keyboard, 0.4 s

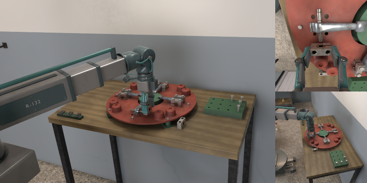R -9 574 1114, 0 100 0, 45 0 89, 49. Camera 1468, -4 41 91, 100 9 0

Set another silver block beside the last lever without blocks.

> a7 f9 w4 x11
